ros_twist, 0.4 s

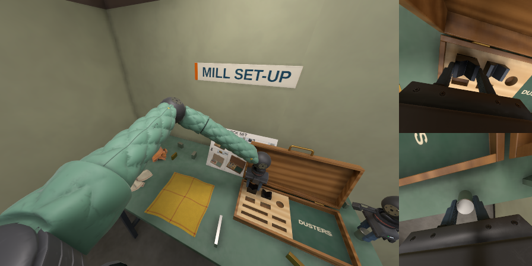R 673 -563 895, 0 0 -100, 100 -5 0, 36. L 720 -76 924, -1 0 -100, -3 -100 0, 50. Base. Head 22 32. Camera 149 27 1610, 78 32 -54, 37 -93 -1

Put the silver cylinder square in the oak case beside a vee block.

right_twist: {linear: {x: 0.000, y: 0.000, z: 0.000}, angular: {x: 0.00, y: 0.00, z: 0.00}}
right_gripper: {position: 0.025}
left_twist: {linear: {x: 0.001, y: 0.001, z: -0.013}, angular: {x: 0.00, y: 0.00, z: 0.00}}
left_gripper: {position: 0.040}
cmd_vel: {linear: {x: 0.000, y: 0.000}, angular: {z: 0.000}}
head: {pan: 0.00, tilt: 0.00}
